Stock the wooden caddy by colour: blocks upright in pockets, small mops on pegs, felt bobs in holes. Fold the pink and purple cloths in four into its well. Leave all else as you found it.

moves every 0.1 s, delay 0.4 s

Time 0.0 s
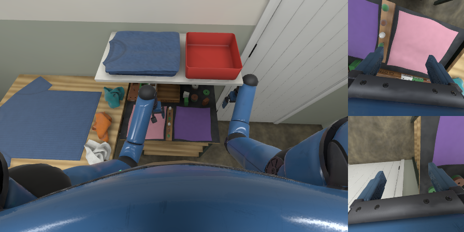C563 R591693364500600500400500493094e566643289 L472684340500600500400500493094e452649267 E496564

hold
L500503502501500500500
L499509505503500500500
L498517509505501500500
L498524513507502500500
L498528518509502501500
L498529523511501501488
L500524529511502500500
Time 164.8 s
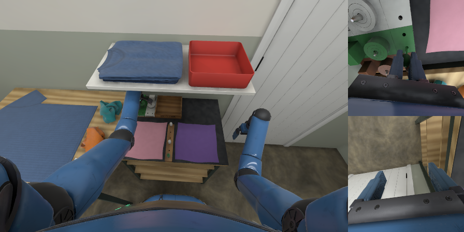C554 R604694350500600500400500504094e571644278 L436683395482598508460500408017e447626311 E503554

L500503499
L500502500
hold
hold
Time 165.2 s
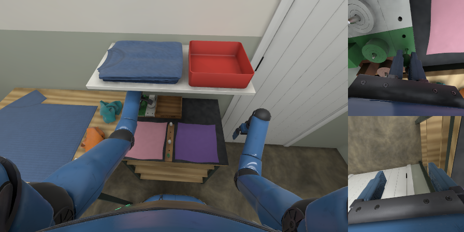C554 R604694350500600500400500504094e571644278 L436685395482598508460500408017e447626311 E503554

hold
L500501500500500500515
L500501500500500500513
hold
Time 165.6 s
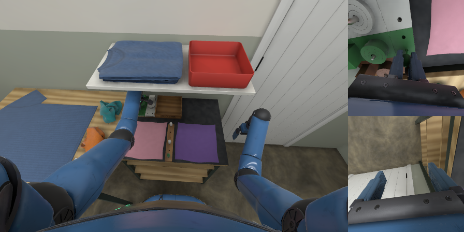C554 R604694350500600500400500504094e571644278 L436686395482598508460500408017e447626311 E503554

hold
L500500500
hold
hold
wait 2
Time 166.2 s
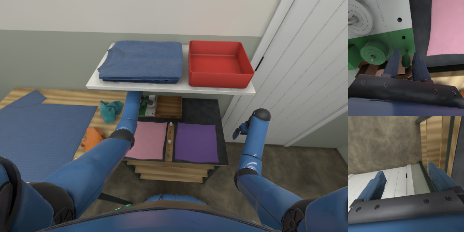C554 R604694350500600500400500504094e571644278 L436687395482598507460499408030e447626311 E503554

hold
hold
hold
hold
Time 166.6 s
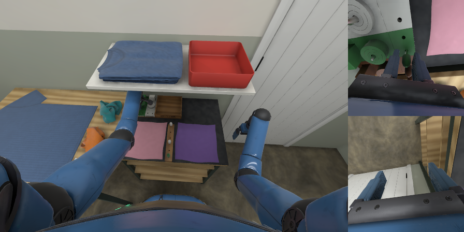C554 R604694350500600500400500504094e571644278 L436686395482598508460500408030e447626311 E503554

hold
hold
hold
hold
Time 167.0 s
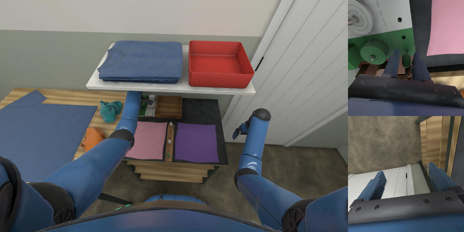C554 R604694350500600500400500504094e571644278 L436687395482598508460500408030e447626311 E503554

L500494500
L500488499
L500485499
L500486500
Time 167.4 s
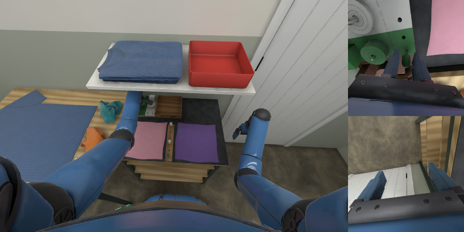C554 R604694350500600500400500504094e571644278 L436687395482598508460500408030e447626311 E503554

L500486500
L501486499
L503489493
L507493486500501500500
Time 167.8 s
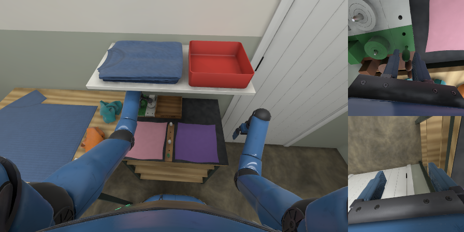C554 R604694350500600500400500504094e571644278 L436682395482598508460500408030e447627311 E503554

L513496478500504500500
L519497472500508500500
L523499467500512500500
L526500464500513500500
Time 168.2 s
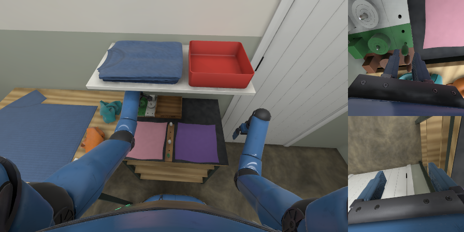C554 R604694350500600500400500504094e571644278 L438676392482598508459500409030e448629308 E503554

L527501463500514500500
L527501462499514500500
L527501462499514500500
L527500463500514500500
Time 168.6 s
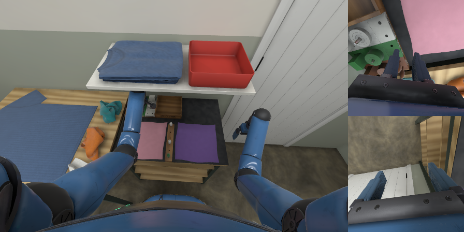C554 R604694350500600500400500504094e571644278 L446675381483598511447500415030e450636299 E503554

L527500463500513500500
L527501463499513500500
L527501462499514500500
L527501462500514500500
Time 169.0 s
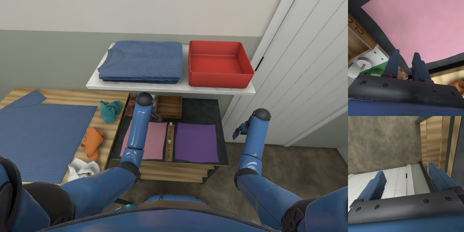C554 R604694350500600500400500504094e571644278 L459676364486598514431500428030e453644284 E503554

L526501462500514500500
L526501462499514500500
L527501462499514500500
L527501463499514499500
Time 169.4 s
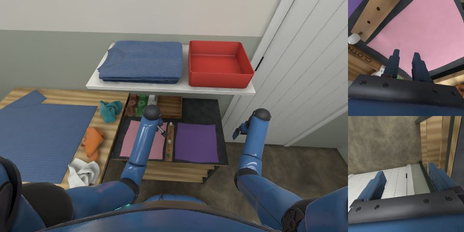C554 R604694350500600500400500504094e571644278 L471676348489598517417500444030e454649270 E503554

L524501466499513499500
L521500470500511500500
L517500476500508500500
L513501483499506500500
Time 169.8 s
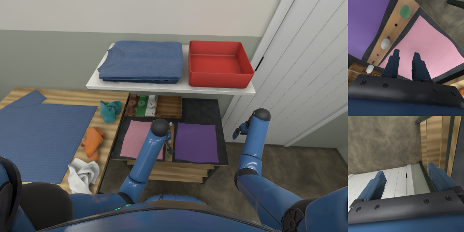C554 R604694350500600500400500504094e571644278 L484676329493598519406500465030e452652255 E503554

L507500491
L502500497500501499500
hold
hold
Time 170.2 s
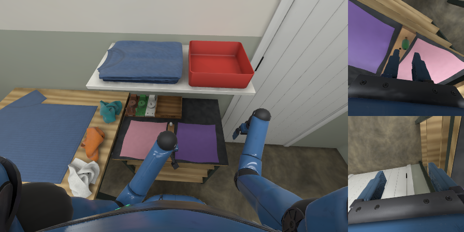C554 R604694350500600500400500504094e571644278 L491676319495598520403500477030e450652251 E503554

L500502501
L500505501
L500508500
L499510500
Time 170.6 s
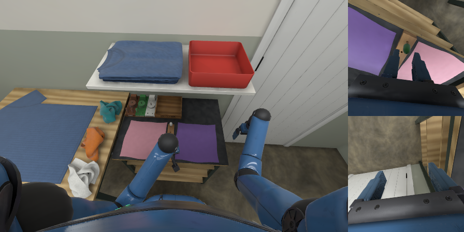C554 R604694350500600500400500504094e571644278 L492676318496598520402500479030e449652250 E503554

L499511500
L500512500
L500512500
L500511500
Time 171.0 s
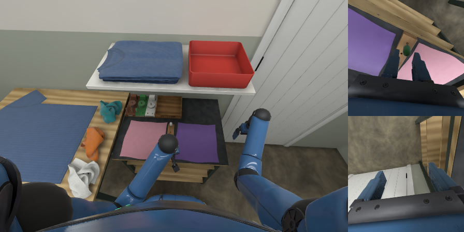C554 R604694350500600500400500504094e571644278 L492679318496598520402500479030e449652249 E503554

L500508500
L500505500
L500503500
hold
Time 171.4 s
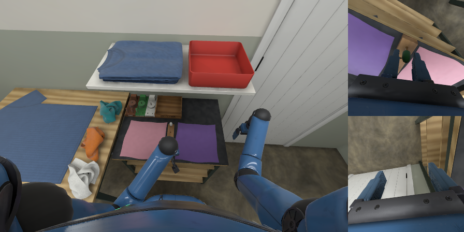C554 R604694350500600500400500504094e571644278 L492684318496598520402500479030e447652248 E503554

hold
hold
L500499500500500500496
hold
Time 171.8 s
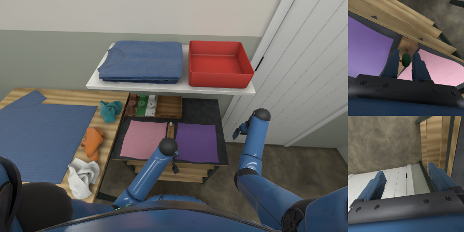C554 R604694350500600500400500504094e571644278 L492686318496598520402500479030e447652247 E503554

L500500500500500500496
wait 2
L500499499500500500496
hold
L500500500500500500496
hold
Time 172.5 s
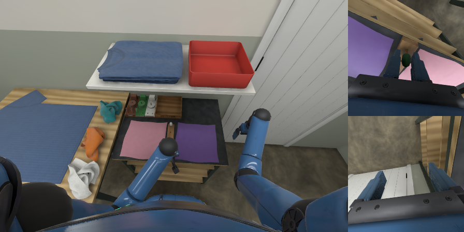C554 R604694350500600500400500504094e571644278 L492686318496598520402500479026e447652247 E503554

L500500500500500500496
hold
L500500500500500500496
hold
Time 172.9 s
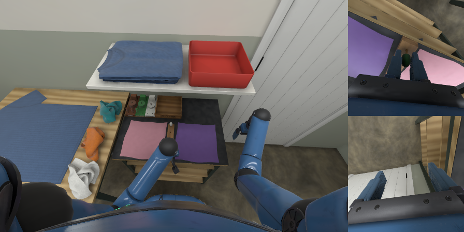C554 R604694350500600500400500504094e571644278 L492686318496598520402500479022e447652247 E503554

L500500500500500500496
L500500500500500500505
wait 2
L500497500
L500493500
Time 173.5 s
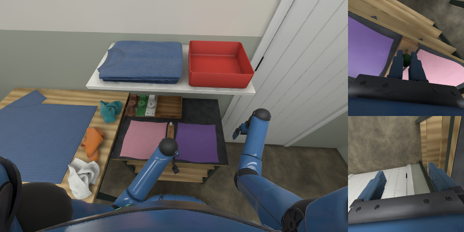C554 R604694350500600500400500504094e571644278 L492686318496598520402500479017e447652247 E503554

L500491500
L499490500
L499490500
L500490500
L500491500
L499492500
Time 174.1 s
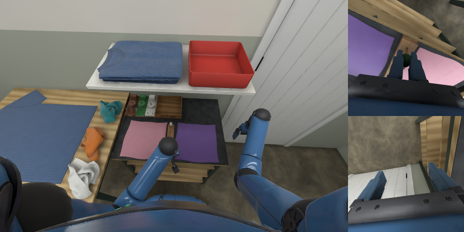C554 R604694350500600500400500504094e571644278 L492684318496598520402500479017e448652248 E503554

L493495500
L486498502
L477499507500499500500
L472499512500497501500
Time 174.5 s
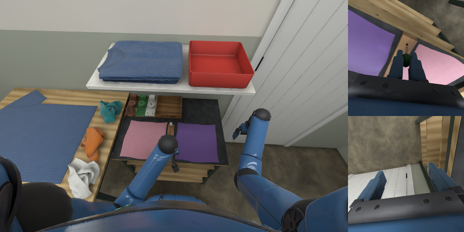C554 R604694350500600500400500504094e571644278 L492679318496598520402500479017e448652249 E503554

L473500523500493501500
L477500533500489500500
L480501537500487500500
L481501538500487501500
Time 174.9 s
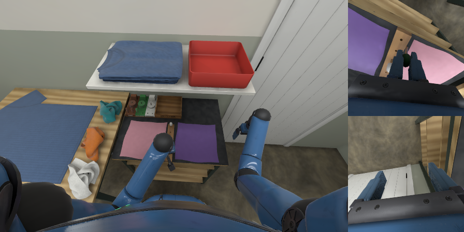C554 R604694350500600500400500504094e571644278 L486678320496598519402500479017e447652247 E503554

L481500538501487501500
L480500538501487500500
L480500537500487500500
L481500537500487500500
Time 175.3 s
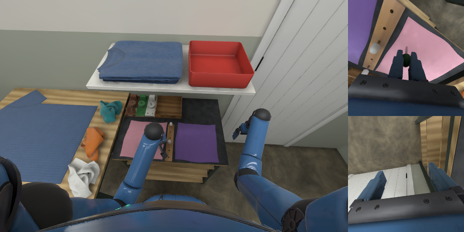C554 R604694350500600500400500504094e571644278 L474679334493598518407500462017e451652257 E503554

L481500538501487501500
L481501538501487501500
L481500537501487500500
L481500537501487500500
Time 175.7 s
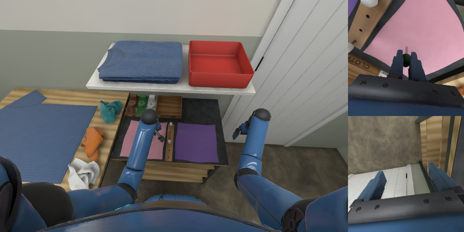C554 R604694350500600500400500504094e571644278 L465679351489598516417500445017e453649271 E503554

L481500537500487500500
L481500537500487500500
L483501536501486500500
L485501534501485500500
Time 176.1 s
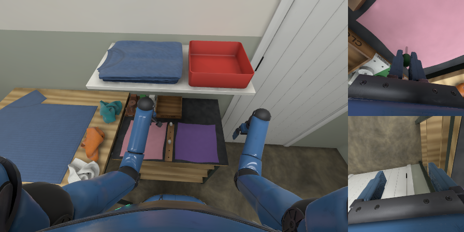C554 R604694350500600500400500504094e571644278 L457680367486598514429500429017e453644285 E503554

L488501530501486500500
L490501526501488500500
L495503520501492500500
L498504515
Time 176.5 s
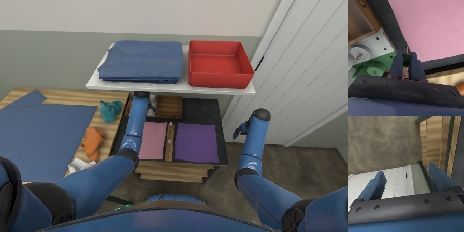C554 R604694350500600500400500504094e571644278 L449680381484598511443499418017e452637297 E503554

L500503508500499500500
hold
hold
hold
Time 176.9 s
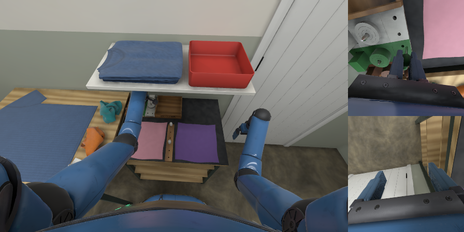C554 R604694350500600500400500504094e571644278 L445681393482598508459500409017e451628308 E503554

L500500500
L500501500
L500501500
L500501499
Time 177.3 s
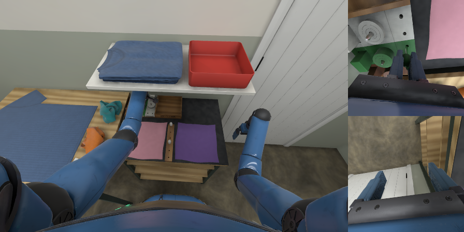C554 R604694350500600500400500504094e571644278 L445682395482598508460500408017e451626311 E503554

L500502499
L500503500
L500504500
L500504499
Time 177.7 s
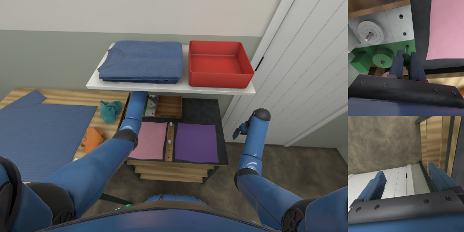C554 R604694350500600500400500504094e571644278 L445683395482598508460500408017e451626311 E503554

L500504499
L500504500
L500504500
L500503500
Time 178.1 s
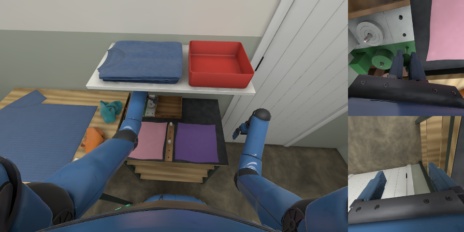C554 R604694350500600500400500504094e571644278 L445684395482598508460500408017e451626311 E503554

hold
hold
L500500500500500500515
L500500500500500500513
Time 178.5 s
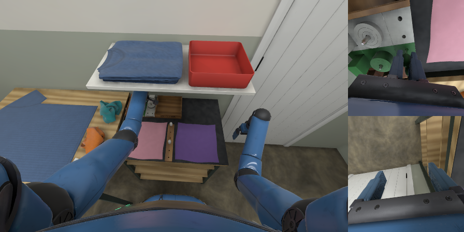C554 R604694350500600500400500504094e571644278 L445686395482598508460500408017e451626311 E503554

hold
hold
hold
hold
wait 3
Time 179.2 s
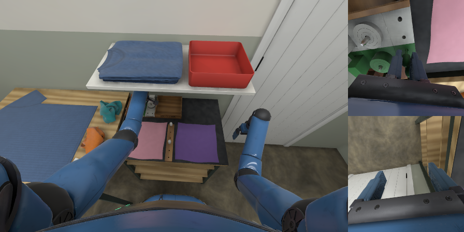C554 R604694350500600500400500504094e571644278 L445686395482598508460500408030e451626311 E503554

hold
hold
hold
hold
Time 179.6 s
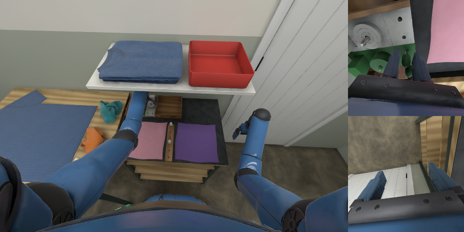C554 R604694350500600500400500504094e571644278 L445686395482598508460500408030e451626311 E503554

hold
hold
hold
hold
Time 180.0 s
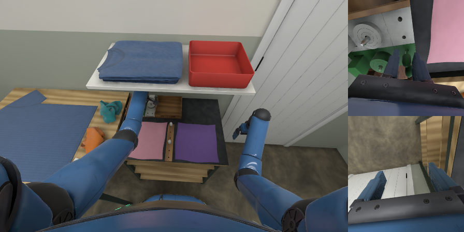C554 R604694350500600500400500504094e571644278 L445686395482598508460500408030e451626311 E503554

hold
L500494500
L500488499
L500486499
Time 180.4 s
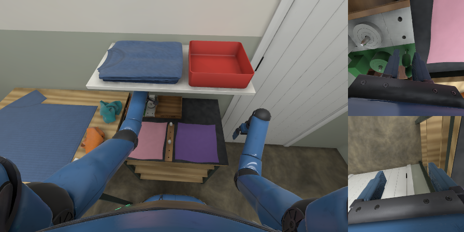C554 R604694350500600500400500504094e571644278 L445686395482598508460500408030e451626311 E503554

L500486500
L500486500
L501486499
L503489493
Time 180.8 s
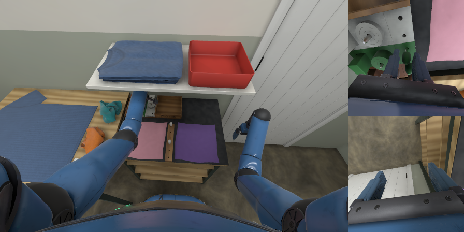C554 R604694350500600500400500504094e571644278 L445683395482598508460500408030e451627310 E503554

L507492486500501500500
L514496479500506500500
L520498475500511500500
L524499471500514500500
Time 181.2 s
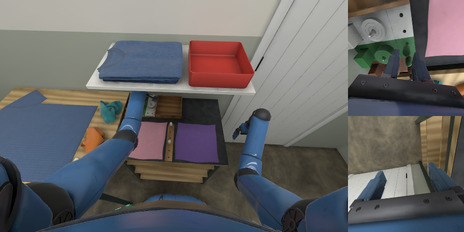C554 R604694350500600500400500504094e571644278 L445678395482598508460500408030e451627310 E503554

L528500469500516500500
L529500468499517500500
L528500467499517500500
L528501467500515500500
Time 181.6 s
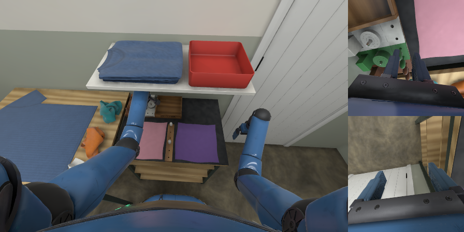C554 R604694350500600500400500504094e571644278 L451676387483598510452500412030e453633303 E503554

L529501466500514500500
L530500465499512500500
L531500463499511500500
L531501463500510500500
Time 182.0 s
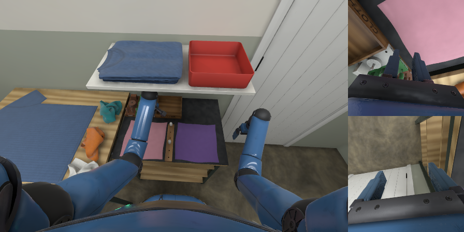C554 R604694350500600500400500504094e571644278 L463675373486598514431500427030e456641290 E503554

L530501463500509500500
L527501465499508500500
L524501469499507500500
L519501477500505499500
